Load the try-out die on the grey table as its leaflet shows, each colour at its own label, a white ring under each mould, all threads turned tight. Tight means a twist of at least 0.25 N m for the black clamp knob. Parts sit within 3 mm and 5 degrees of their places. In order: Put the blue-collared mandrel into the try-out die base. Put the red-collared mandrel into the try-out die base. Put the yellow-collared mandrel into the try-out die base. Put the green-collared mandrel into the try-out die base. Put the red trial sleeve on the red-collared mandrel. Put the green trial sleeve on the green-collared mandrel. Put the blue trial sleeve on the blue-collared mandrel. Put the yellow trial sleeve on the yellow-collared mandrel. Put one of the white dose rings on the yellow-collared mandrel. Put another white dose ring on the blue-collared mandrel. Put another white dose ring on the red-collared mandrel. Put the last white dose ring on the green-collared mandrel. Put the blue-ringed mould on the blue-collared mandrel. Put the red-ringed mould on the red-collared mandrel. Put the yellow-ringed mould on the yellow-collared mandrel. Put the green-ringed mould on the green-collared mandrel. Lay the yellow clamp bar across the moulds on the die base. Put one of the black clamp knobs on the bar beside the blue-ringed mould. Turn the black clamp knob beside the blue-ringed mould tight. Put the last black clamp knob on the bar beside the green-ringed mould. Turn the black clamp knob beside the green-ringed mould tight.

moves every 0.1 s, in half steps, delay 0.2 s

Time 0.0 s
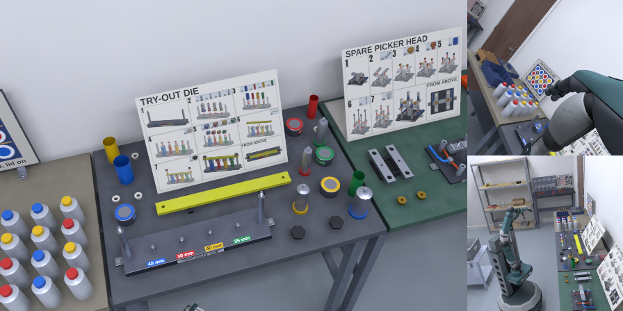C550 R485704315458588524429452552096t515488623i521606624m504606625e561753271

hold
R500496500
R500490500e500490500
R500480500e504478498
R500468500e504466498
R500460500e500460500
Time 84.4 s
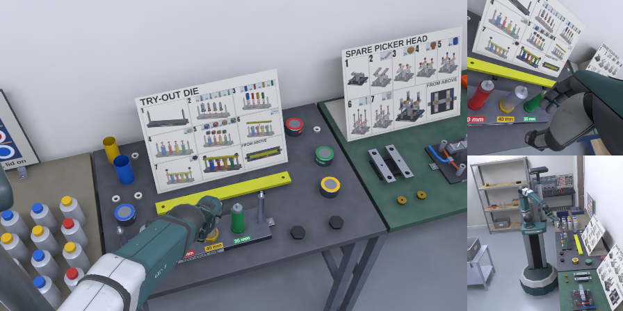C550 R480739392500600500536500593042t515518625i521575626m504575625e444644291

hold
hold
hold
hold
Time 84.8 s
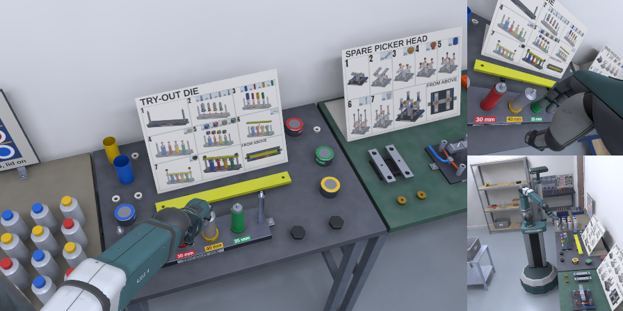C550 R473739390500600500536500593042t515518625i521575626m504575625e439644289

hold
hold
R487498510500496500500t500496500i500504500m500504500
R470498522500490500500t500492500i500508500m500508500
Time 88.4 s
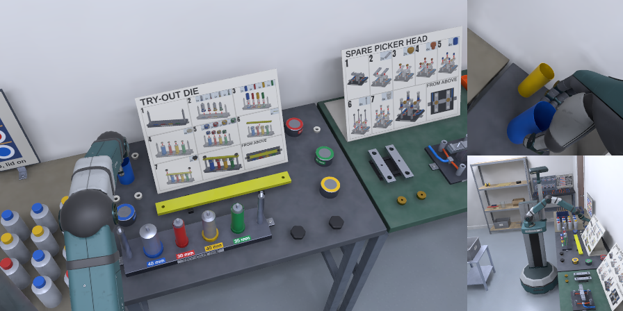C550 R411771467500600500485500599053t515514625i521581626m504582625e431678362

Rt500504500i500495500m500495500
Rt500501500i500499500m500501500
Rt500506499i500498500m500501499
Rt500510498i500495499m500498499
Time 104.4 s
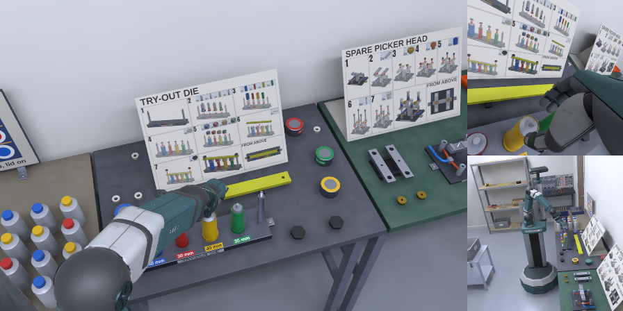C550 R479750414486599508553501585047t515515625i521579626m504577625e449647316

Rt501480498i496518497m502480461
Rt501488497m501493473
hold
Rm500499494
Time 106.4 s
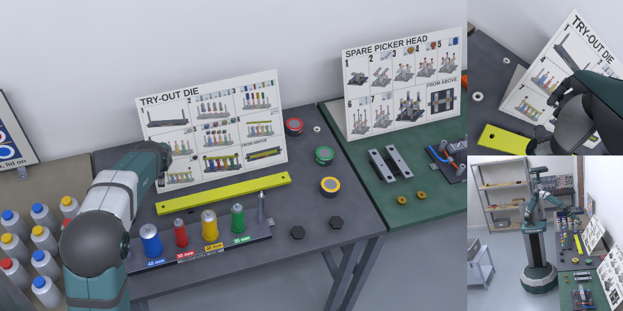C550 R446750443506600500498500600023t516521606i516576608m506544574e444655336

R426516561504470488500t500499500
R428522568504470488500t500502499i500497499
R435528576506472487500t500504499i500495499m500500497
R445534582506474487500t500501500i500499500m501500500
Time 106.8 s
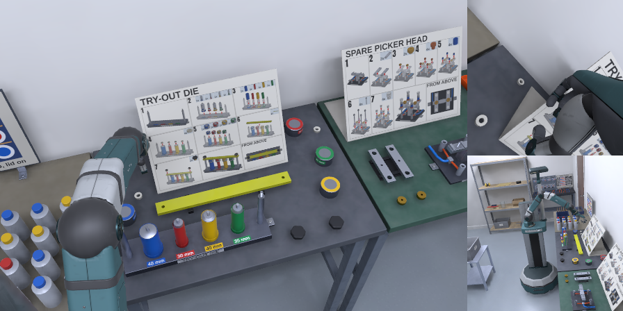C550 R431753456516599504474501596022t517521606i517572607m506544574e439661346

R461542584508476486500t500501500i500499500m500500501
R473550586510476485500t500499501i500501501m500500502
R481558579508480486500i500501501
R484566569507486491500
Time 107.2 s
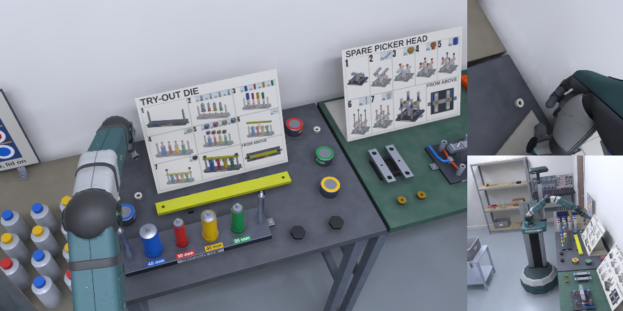C550 R420761474525596512455501589018t517524606i517569607m506544574e434675360

R488576554
R491576537
R495560519503500500500
R499540507
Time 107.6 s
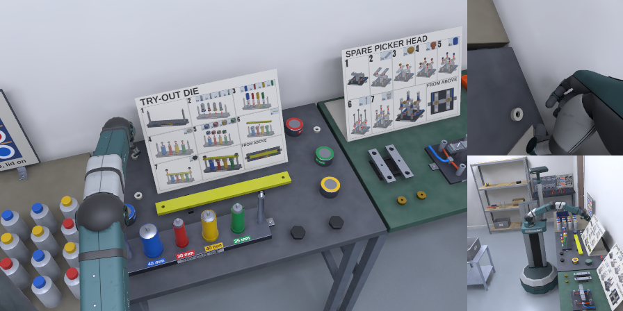C550 R417777488529594517447501585019t517523607i517570608m506544574e431696373

R502518501
hold
hold
hold
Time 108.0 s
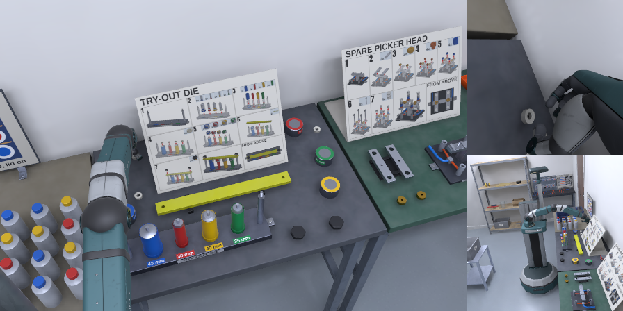C550 R417784490529594518447501585019t517523607i517570608m506544574e431704376

hold
R499516502
R499532502
R499538502
R500534500
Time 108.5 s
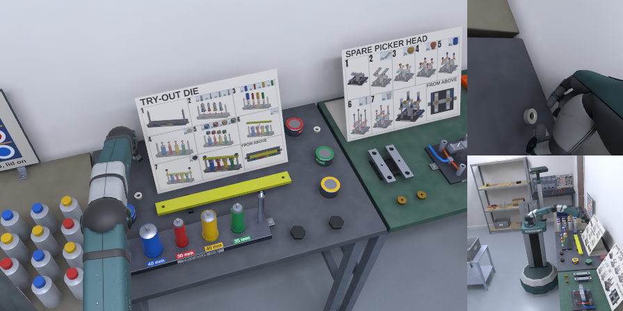C550 R417786490529594518447500585019t517523607i517570608m506544574e431705376

R501520498
hold
R500504497500500500500
Rt501506500i501494501
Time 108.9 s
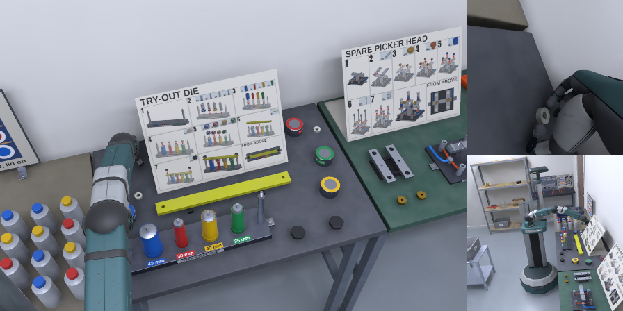C550 R417792490529594518447500585019t517523607i517570607m506544574e430708377

Rt501512500i501488501
Rt500505500i500499500
Rt500501499i500499499m500500498
Rt500502498i500498498m500500497
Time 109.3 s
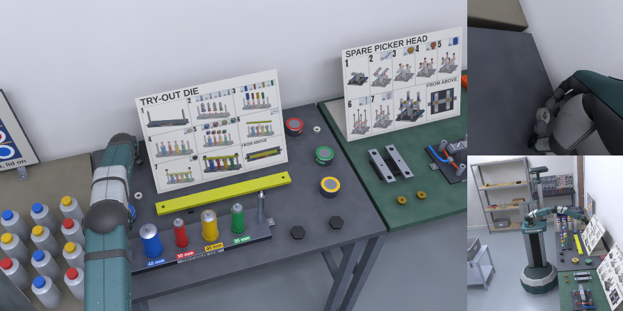C550 R416791490529594518447500585009t517530607i518564608m506544574e430708377

Rm500500497
R501500498t501504499i501496499m500500497
R501486498t501504499i501496499m500500497
R500468500t501503499m500500497
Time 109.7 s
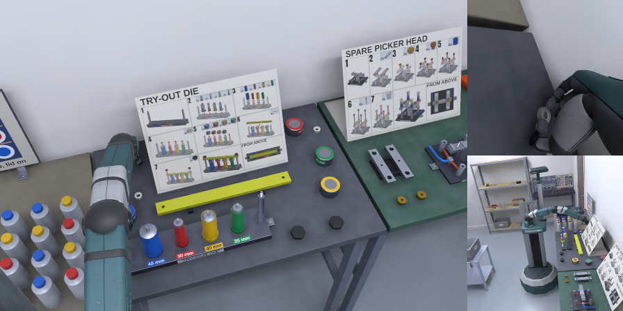C550 R416792490529594518447500585008t517531606i518564606m506544571e430708377

R501440498t500501500i500498500m500500497
R502418494m500500497
R507410475
R510412455t500502499
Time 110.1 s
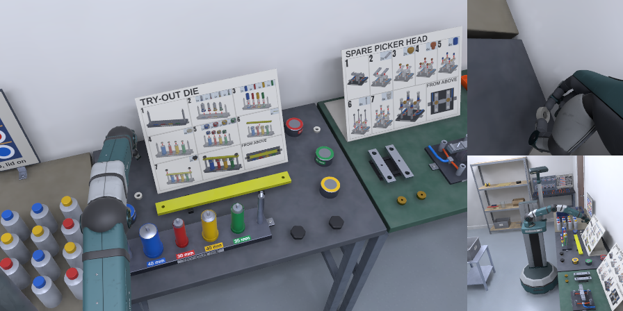C550 R417782490529594518447500585008t518530606i518564607m506544567e431704376

R515424433t500503499m500500501
R518436420500502500500i500497499
R520442414t500504499m500500499
R523446413497502500500i501496499m500501498
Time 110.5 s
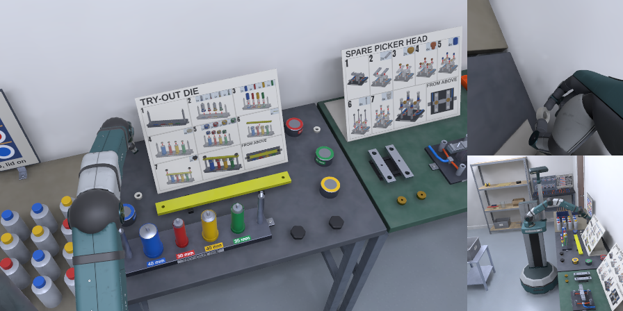C550 R419765479529594519447499585008t518530606i518564607m506544566e432684367

R533450414497504500500t500505498i501495498m500501497
R547456418497508500500
R561466423497510500500
R571474429497512500500m500500499
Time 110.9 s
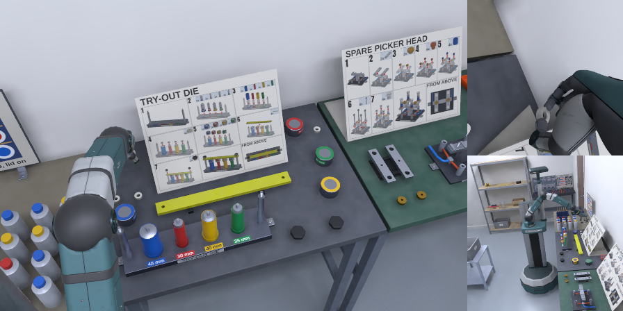C550 R425753460529594518449499586008t518531606i518564608m506545564e435665351

R582482435497514500500
R590490441498516499500
R593496444498518499500
R592500442497518500500
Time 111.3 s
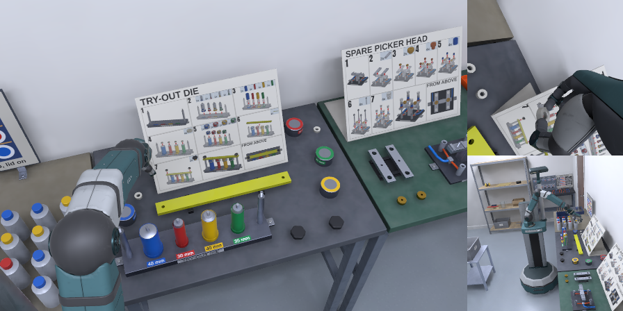C550 R441748445531594515458499591008t518531606i518564608m506545563e440655337

R590500438498520499500
R589500435500520500500
R587500431498520499500
R584502429498520499500
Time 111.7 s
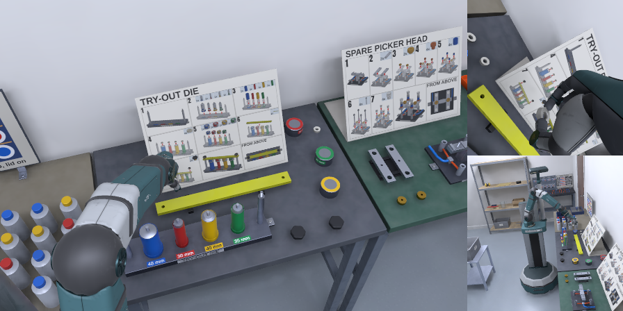C550 R460748432532594510471499596008t518531606i518564608m506545563e445651327

R575514431498518499500
R560528440498516499500
R540534463498510499500
R522532482t501504498
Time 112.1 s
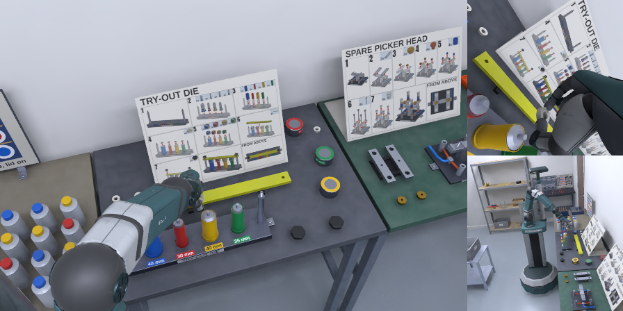C550 R476750418533594506484500599008t518531606i518564608m506545563e447648318

R511520493t500503499i500496499
Rt500502499i500498499m500500501
R501500498m500500502
Rm500499503
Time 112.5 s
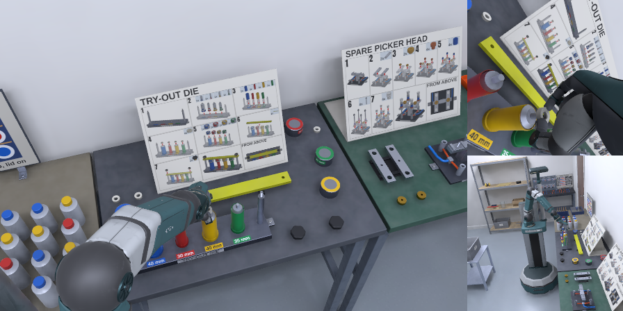C550 R480755414534594504487500599008t518531606i518563608m506545563e449648319

R502502501
R502508501
R500518503
R499522502
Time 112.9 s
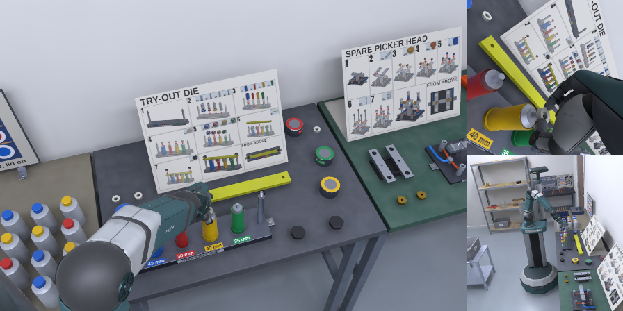C550 R480756414534594504488500599008t518531606i518564608m506544566e449648319

R500522500
hold
R500504500
hold
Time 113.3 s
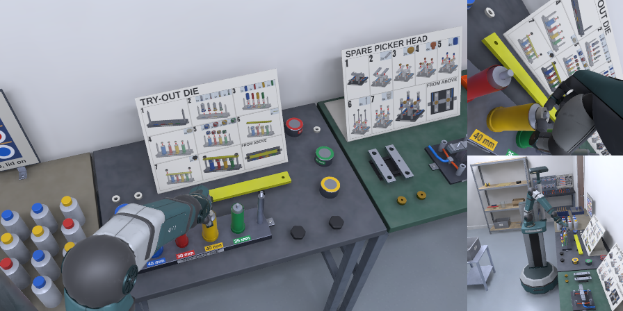C550 R480760414534594504487500599008t518531606i518564607m506544566e450649322

hold
Rt500501500m500500501
Ri500499500
Rt500499500i500501500m500500499
Rt500497500i500503500m500500499
Rt500495501i500505500
hold
Rt499497500m500500503
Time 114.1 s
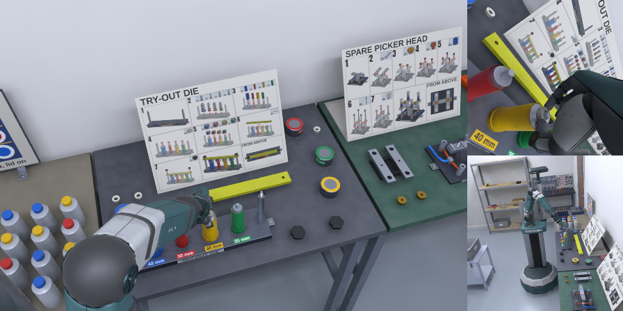C550 R480760414534594504487500599009t518530606i518565608m506544566e450649323

Rm500500506
R501496498m500500506
R500484500i499500500m500500505
R500466500
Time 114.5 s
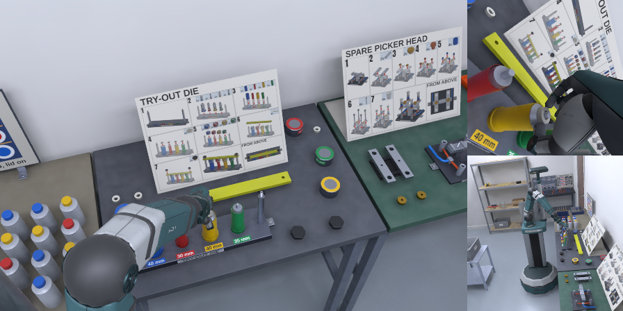C550 R480760414534594504487500599016t517525607i518569608m506544569e450649323

R500442500
R501428498m500500501
R501438498
R500458500
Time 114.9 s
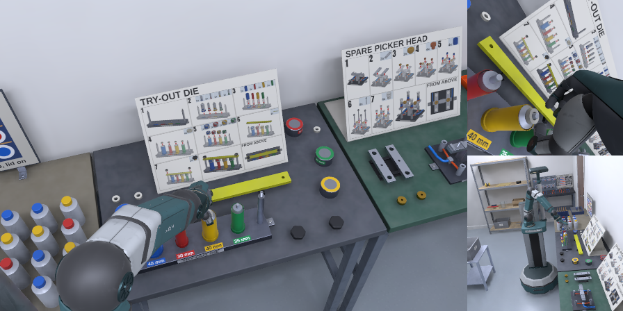C550 R480753414534594504487500599017t517525606i517569608m506544574e449648318

R500480500
R500494500
hold
hold
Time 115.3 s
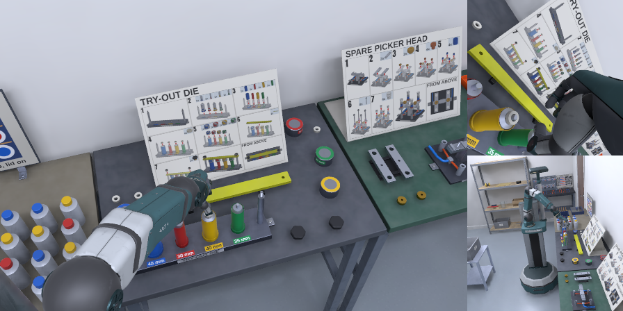C550 R480743414534594504487500599017t517525606i517569608m506543574e447646312

hold
B504500500
B511500500
B519500500
B526500499
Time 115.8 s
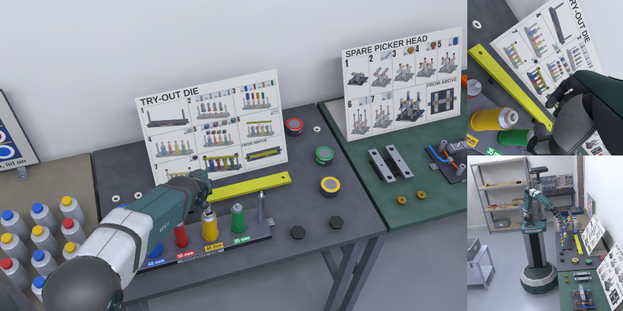C550 R481743414534594504487500599017t517525606i517569608m506543574e447646312

B533500499
B540500498
B547500498
B552500498
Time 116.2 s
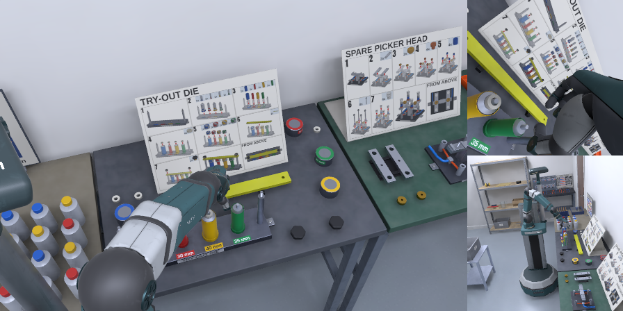C550 R493743418534594504488500599017t517525606i517569608m506543574e458646315

B557500498
B562500498
B565500498
B567500498
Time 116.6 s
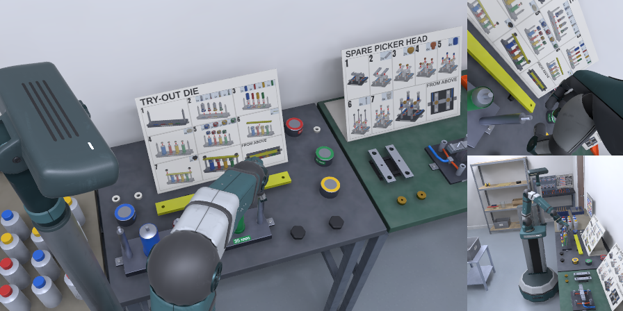C550 R517743424534594504488500599017t517525606i517569608m506543574e480646322

B569500498
B570500497
B570500497
B569500498
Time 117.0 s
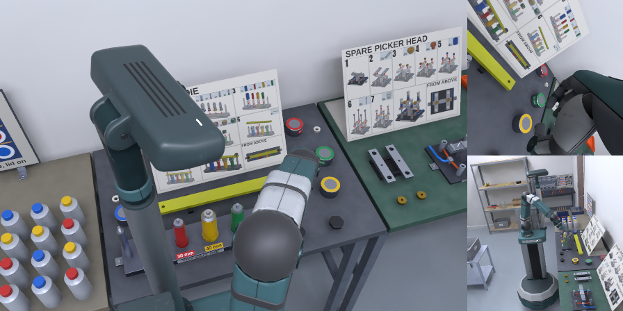C550 R547743433534594504489500599017t517525606i517569608m506543574e508646330

B568500498
B565500498
B561500498
B557500498
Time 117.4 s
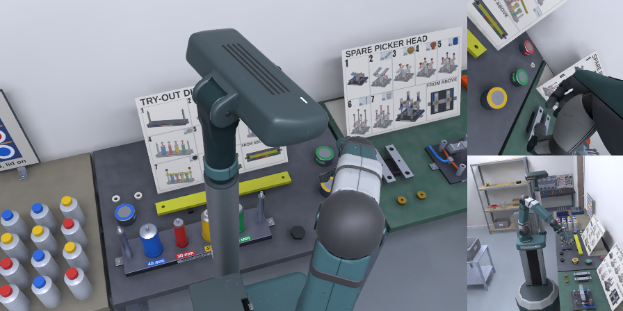C550 R577743440534594503489500599017t517525606i517569608m506543574e538646338

B553500498
B547500498
B541500499
B534500499
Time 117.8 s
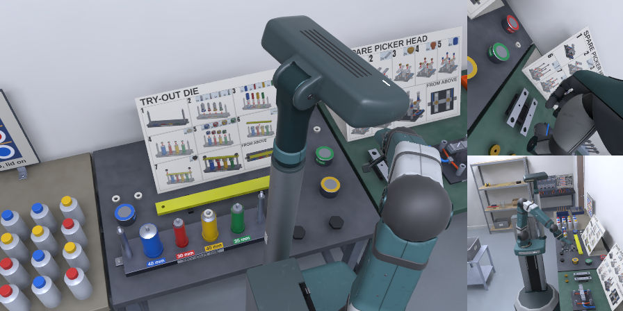C550 R601743447534594503490500599017t517525606i517569608m506543574e563646345

B527500499
B519500499
B511500500
B504500501
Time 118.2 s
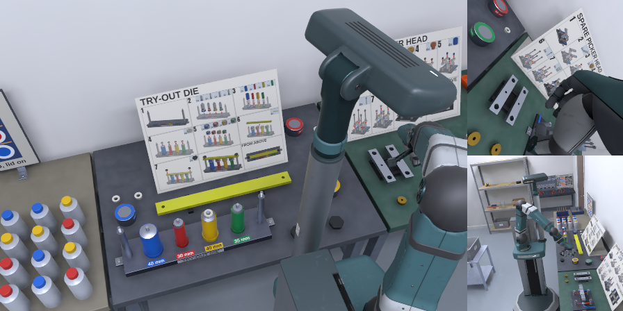C550 R615743450534594503490500600017t517525606i517569608m506543574e578646349

B501500507
B500500517
B500500529
B499500540
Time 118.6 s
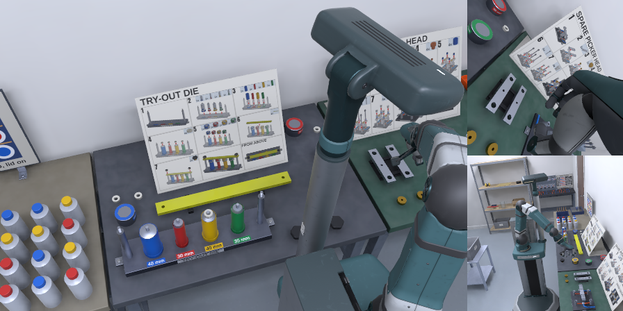C550 R616743451534594504489500599017t517525606i517569608m506543574e581646350

R497500500 B499500549
B500500556
B500500564
B500500569
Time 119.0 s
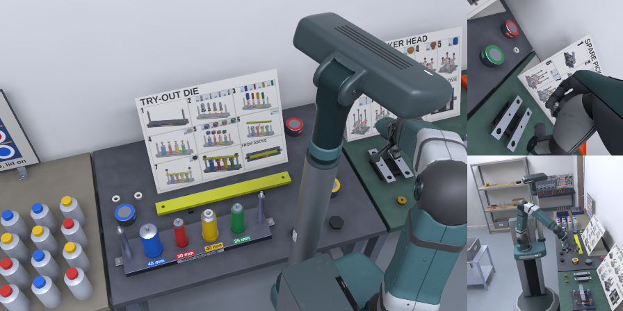C550 R599743457533594508476500597017t517525606i517569608m506543574e578646352

B500500573
B500500577
B500500578
R497498500 B500500577
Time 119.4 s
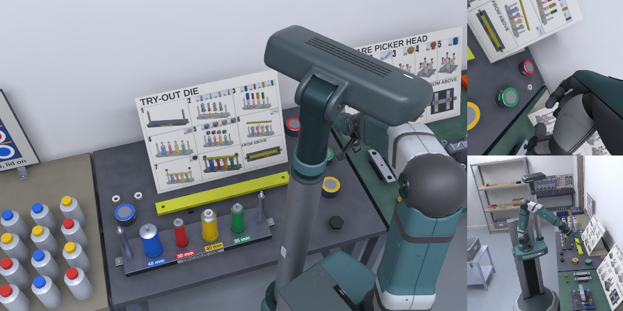C550 R570743463531594515456500590017t517525606i517569608m506543574e573646355

B500500575
R500500500 B500500572
B500500566
B500500559
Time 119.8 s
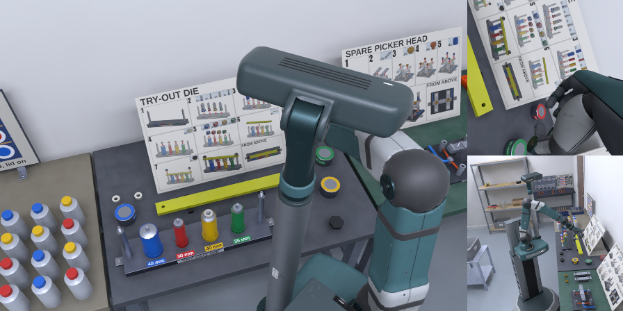C550 R538743461526594522436500577017t517525606i517569608m506543574e566646357

B500500552
R501500498 B500500543
B500500533
B500500522
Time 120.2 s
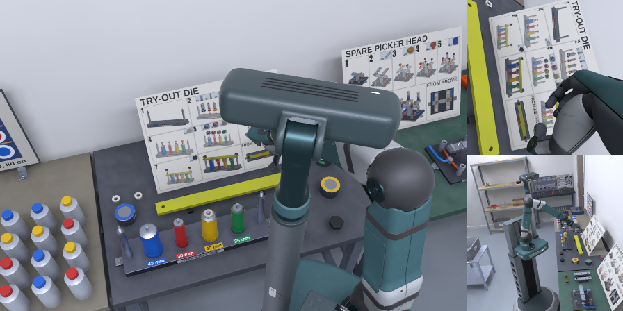C550 R516743455522594526424500565017t517525606i517569608m506543574e561646358

R502500501 B500500511
hold
hold
R497500500 B500500500
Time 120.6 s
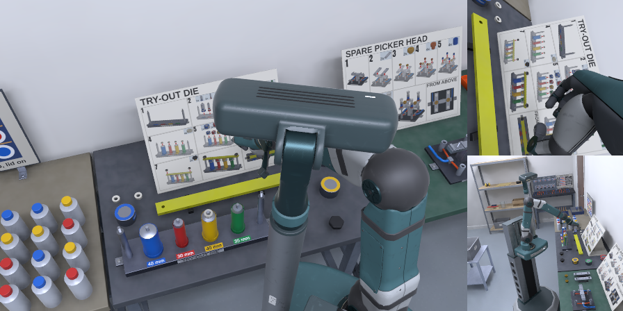C550 R509743453521594527420500560017t517525606i517569608m506543574e559646358

R486504504500498500500
R469510511500494500500t500499500i500501500
R442520518500492500500
R421528522499490502500i500501500
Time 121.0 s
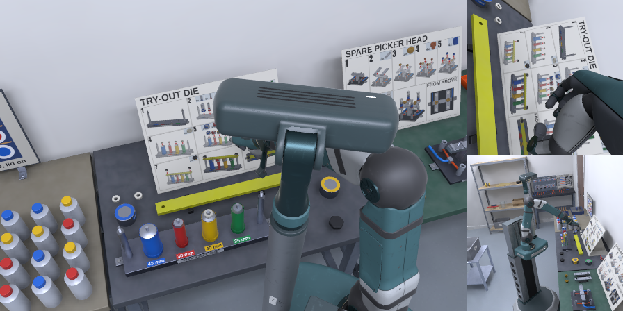C550 R506744453521594528419500559017t517524606i517569608m506543574e558646359

R409534522495492503500
R401534519493494505500
R396534515495494506500
R394534511496492505500
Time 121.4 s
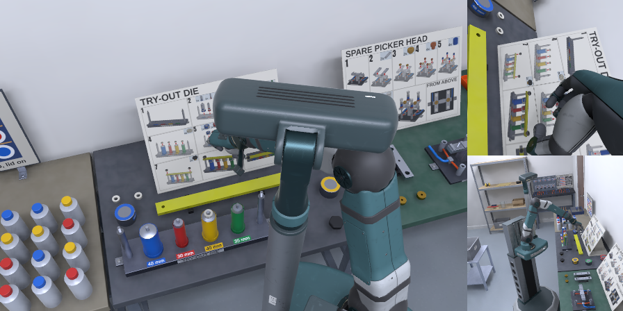C550 R489750458518595526416501554018t517524606i517570608m506543574e550650369

R394534505496492505500
R392534501496492505500
R393534497496492505500
R394534492498492503500
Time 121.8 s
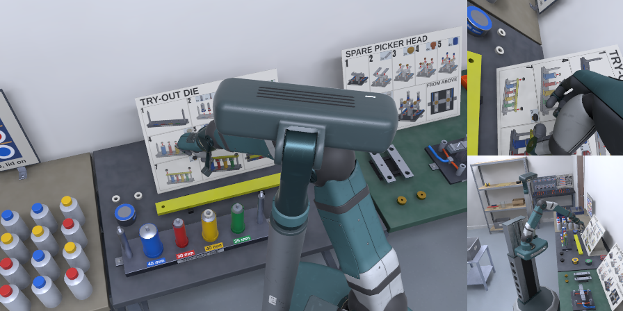C550 R469757460515596523413501550018t517524606i517570608m506544574e537659379

R395532488498492503500
R394530485496492505500
R395532481496494505500
R395532478496494505500
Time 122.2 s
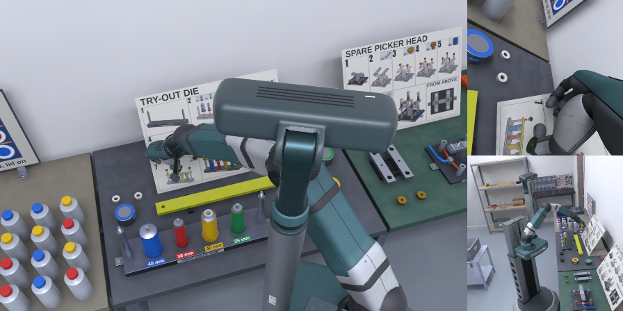C550 R447764459512597521411501545018t517524606i517570608m506544574e524670384

R397534475496494505500
R400538472495496503500
R410542472498494503500
R423548475500492503500
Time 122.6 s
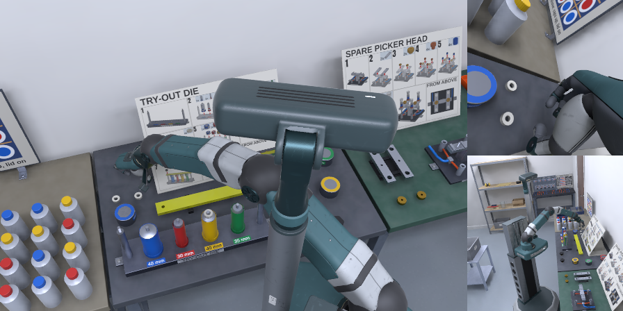C550 R422773454508598517408501540018t517524606i517570608m506543574e511684387

R448544479500494503500
R473536489
R489518494
R497506498
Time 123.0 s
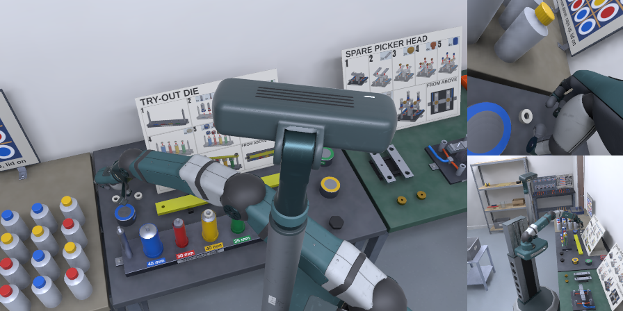C550 R408782449507598516407501536018t517524606i517570608m506544574e502699387

hold
hold
R500514500
R500530497
R501538498
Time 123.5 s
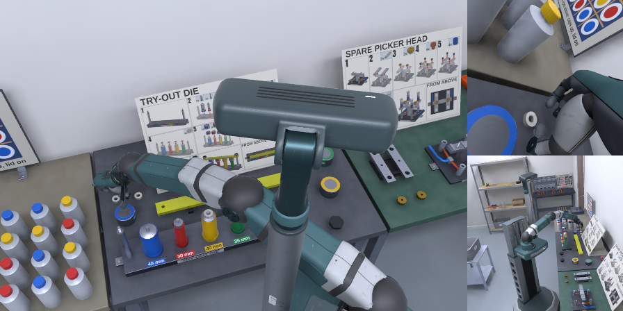C550 R407784449506598516407500536018t517524606i517570608m506543574e501702387

R500536500
R500520500
hold
hold
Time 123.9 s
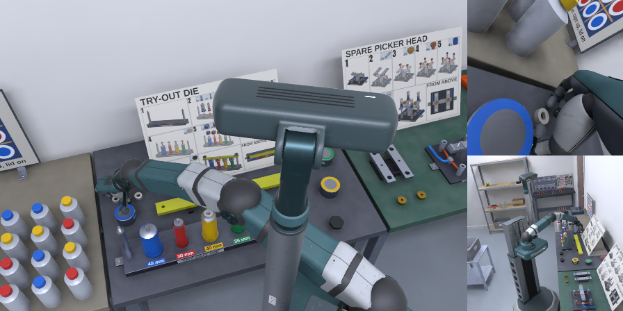C550 R407791449506598516407500536018t517524606i517570608m506543574e499706388

Rt501506500i501495501
Rt500507500i500498500
Rt500503499i500498499m500500499
Rt500503498i500496498m500500497
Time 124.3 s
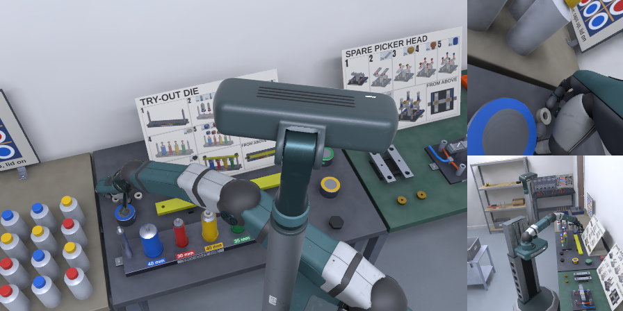C550 R406792449506598516407500536014t517526607i517568607m506543574e499706388

hold
Rt500501499i500498500m500500497
R500498500i500499501m500500497
R500484500t501501501m500500497
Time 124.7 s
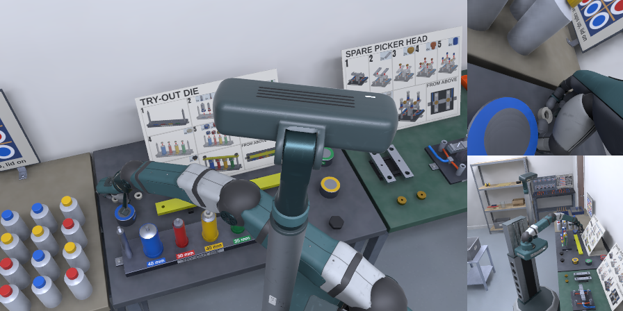C550 R407792448506598516407500536009t517530605i518565606m506543571e499706388

R502466497i500498500m500500497
R511442483500498500500m500500497
R519424466500496500500t500502500i500498500
R532426446500496500500t500503499
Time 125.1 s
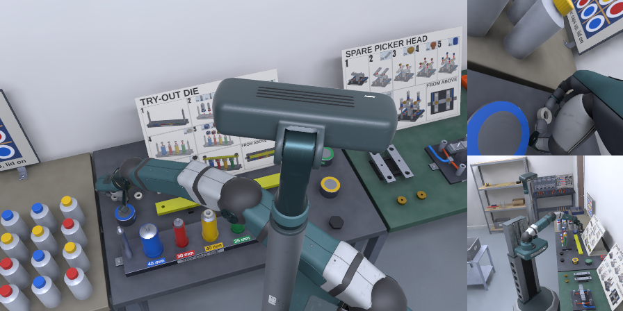C550 R407787448506598516407500536009t518530606i518564607m506544568e500703387

R543436429498494499500
R548442423498494499500t500503499i501497499m500501499
R551444423498494499500t500503499m500501498
R554446423498494499500t500504498i501496498
